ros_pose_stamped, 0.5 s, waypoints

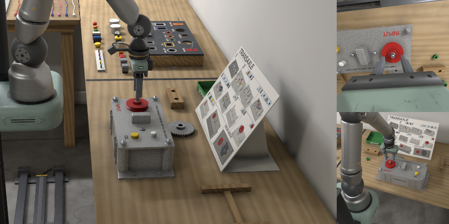R 391 -82 161, 1 0 -100, 0 100 0, 44. Camera 173 -1766 957, 17 87 -46, 99 -16 6
pose: {position: {x: 0.3906, y: -0.0818, z: 0.1607}, orientation: {x: -0.001, y: 1.000, z: -0.001, w: 0.005}}
gripper: {position: 0.0444}

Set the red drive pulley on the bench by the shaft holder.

pose: {position: {x: 0.3904, y: -0.0823, z: 0.1295}, orientation: {x: -0.001, y: 1.000, z: -0.002, w: 0.005}}
